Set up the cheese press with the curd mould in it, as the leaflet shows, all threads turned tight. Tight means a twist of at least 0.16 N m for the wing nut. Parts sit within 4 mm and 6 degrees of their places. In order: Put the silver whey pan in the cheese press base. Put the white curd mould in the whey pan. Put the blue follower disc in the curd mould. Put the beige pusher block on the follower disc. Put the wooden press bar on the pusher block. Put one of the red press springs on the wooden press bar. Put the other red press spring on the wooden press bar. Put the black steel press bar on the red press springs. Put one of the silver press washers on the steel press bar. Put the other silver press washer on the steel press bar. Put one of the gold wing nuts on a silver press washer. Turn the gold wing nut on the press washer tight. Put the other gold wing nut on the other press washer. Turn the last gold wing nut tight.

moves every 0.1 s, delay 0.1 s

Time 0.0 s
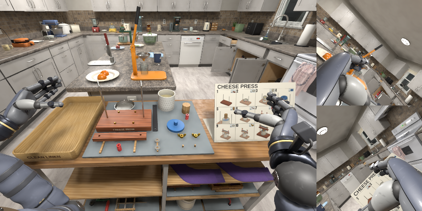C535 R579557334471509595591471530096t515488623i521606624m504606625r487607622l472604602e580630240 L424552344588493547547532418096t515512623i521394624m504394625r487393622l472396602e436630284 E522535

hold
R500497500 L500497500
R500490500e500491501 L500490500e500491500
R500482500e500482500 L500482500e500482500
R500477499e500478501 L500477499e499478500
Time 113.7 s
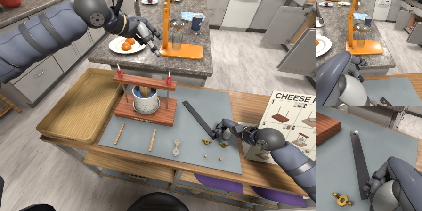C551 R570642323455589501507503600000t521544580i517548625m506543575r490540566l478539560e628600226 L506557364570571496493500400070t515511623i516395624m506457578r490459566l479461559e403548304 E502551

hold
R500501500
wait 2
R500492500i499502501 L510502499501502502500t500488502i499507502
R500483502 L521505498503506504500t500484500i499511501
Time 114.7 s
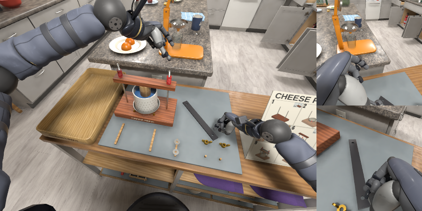C551 R571631327455589501509503600000t521544580i517548625m506543575r490540566l478539560e629599231 L518562362562578492481506402047t515494622i515408625m506457575r490459566l479461559e412548310 E502551

R503462532501505503500i500499500 L536530487507513510500t500496491i501510486
R504461531502506503500 L534532488507513510500t500496495i501503493
R505461528502507504500 L532535488507513510500t500497498i499499501e527503509
R506460526502509505500 L530537489507513510500t501494498i500501502m500500498r500500499l500500499e528502508
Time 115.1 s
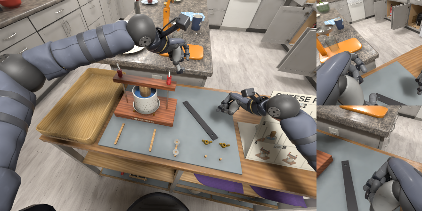C551 R572614340452587506515502599000t521544580i517548625m506543575r490540566l478539560e628598245 L533575356547588490461510409030t516485608i516423608m506457575r490459566l479461559e424551315 E502551

R508458524503510506500 L527539491507513510500t500501500i500502499m500500499r500500501l500500501
R511458522504511506500 L525540493507513510500t500499500i501505497m500500499r500500499l500500499
R515459520504513507500 L522542493506512510500t500497500i501506497m500500497r500500497l500500498
R519461518503514508500 L520544494506512510500t500500499i500499500m500500501r500500501l500500501
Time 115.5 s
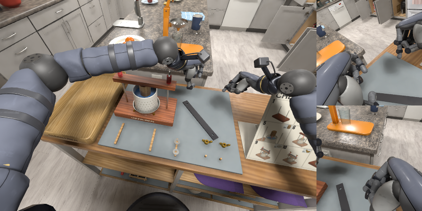C551 R576595352446583517530499595000t521544580i517547624m506543575r490540566l478539560e626596257 L545592352531595491441511420027t516482607i516425608m506457574r490459566l479461559e437553318 E502551

R524469517504514508500 L518545495507513509500r500500502l500500501e525511501
R527479516504513507500 L516545496507513509500r500500502
R524489514503511506500 L513546496507513510500
R519495511502508505500 L512546496507513510500t500501500
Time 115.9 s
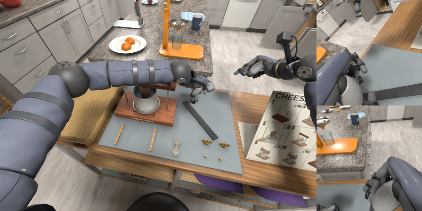C551 R586582360442575533549499587000t521544580i517547624m506543575r490540566l478539560e626594261 L553612350515599496425509434026t516482606i516424608m506457574r490460566l479461559e449559318 E502551

R510499505501504502500 L510543496507512509500
R503500501 L507539495506511508500
L505530492505508507500
L504519491503506505500e511514496
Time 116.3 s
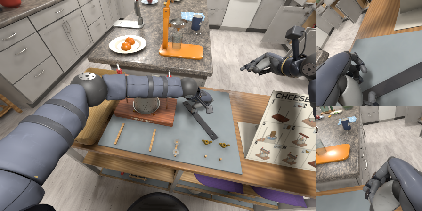C551 R591581363442572538555500583000t521544580i517547624m506543575r490540566l478539560e625594261 L556632348500600505413503450027t516482606i516424608m506457574r490460566l479461559e458566317 E502551

L503508494e504511497
L501502498
L500499500501500500500
L499500500
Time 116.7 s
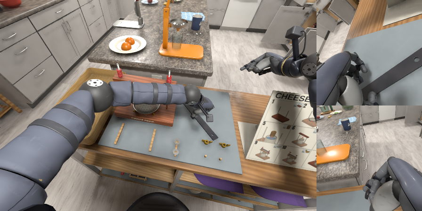C551 R591581363442572538555500583000t521544580i517547624m506543575r490540566l478539560e626594261 L558637346496600507411500455027t516482606i516424608m506457574r490460566l479461559e461570315 E502551

hold
R500500500
hold
L500504500t500499500i500501500
L500511499t500497500i500504499m500500498r500500499l500500499e499516495
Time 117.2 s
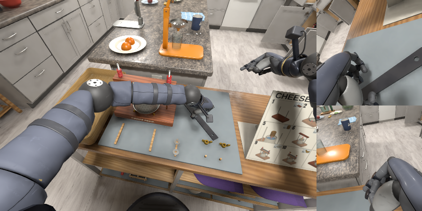C551 R591581363442572538555500583000t521544580i517547624m506543575r490540566l478539560e626594261 L558637346496600508411500455027t516482606i516424608m506457574r490460566l479461559e461570315 E502551

L500516499t500499500i500501500m500500499r499500500l501500500e500523493
L499518500t500497500i500503499r500500499l500500499e500524492
L500516500t501500500i500499500m500500501r500500501l500500501e501521492
L500512499e501516493
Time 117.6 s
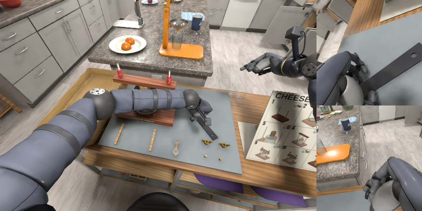C551 R591581363442572538555500583000t521544580i517547624m506543575r490540566l478539560e626594261 L558643346496600508411500455024t516481606i516426607m506457573r490460566l479461559e461578313 E502551

L500507500t500501500e501510496
L500503500
hold
Li500499501
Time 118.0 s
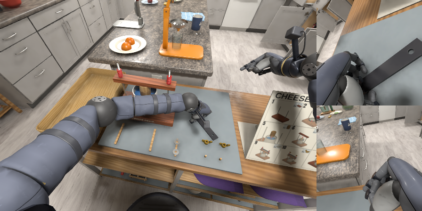C551 R591581363442572538555500583000t521544580i517547624m506543575r490540566l478539560e626594262 L558646346496600508411500455024t517481606i517426607m506457574r490460566l478461560e462583311 E502551

hold
Lt500496500i500504501
hold
hold
L499502499i500504501
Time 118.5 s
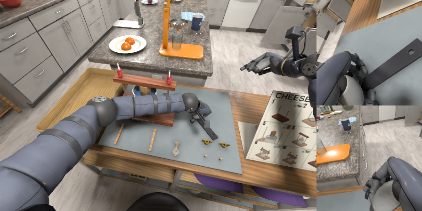C551 R591581363442572538555500583000t521544580i517547624m506543575r490540566l478539560e626594261 L558646346496600508411500455020t516478606i517429607m506457574r490460566l478461560e462583311 E502551

Lt500497500i500504501
Lt501497500i501504501
Lt501497500i501505500
Lt500502500
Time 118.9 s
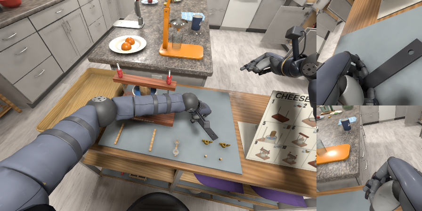C551 R591581363442572538555500583000t521544580i517547624m506543575r490540566l478539560e626594261 L558646346496600508411501455015t517475607i518433607m506457574r490460566l478461560e462583311 E502551

Lt500499500i500501500
Lt500494498i500505498m500500498r500500497l501499498
Lt501489496i501509496m500500497l501500497
Lt501489496m500500497r500500497
Lt501488496i502512496m500500497r500500497l501500497
Lm500500497r500500497
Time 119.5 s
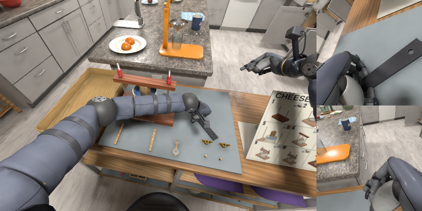C551 R591581363442572538555500583000t521544580i517547624m506543575r490540566l478539560e626594261 L558646346496600508411500455014t517474606i517433607m506456571r490460564l479461557e462583311 E502551

Lm500500497r500500497l501500498
Lm500500497r500500497l500500498
hold
L499498500m500500497r500499497l500500498
